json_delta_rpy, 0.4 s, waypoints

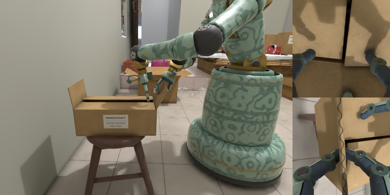R 424 181 422, 47 40 -79, 85 5 53, 0, tips 0 -3 95, 0 5 96. L 472 197 407, -23 7 -97, 7 -99 -9, 50, tips 0 30 97, 0 -31 97. Camera 460 829 613, 3 -95 -31, -100 -4 2

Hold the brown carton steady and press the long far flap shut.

{"right": {"position": {"x": 0.0, "y": -0.1, "z": 0.1}, "thumb": {"thumb_x": 0.0, "thumb_y": 15.8, "thumb_z": -11.0}, "index": {"index_x": 0.0, "index_y": -24.4, "index_z": -17.6}}, "left": {"position": {"x": -0.3, "y": 0.6, "z": -7.7}, "grip": 0.61, "thumb": {"thumb_x": 0.0, "thumb_y": 0.0, "thumb_z": -1.0}, "index": {"index_x": 0.0, "index_y": 0.8, "index_z": -0.4}}}
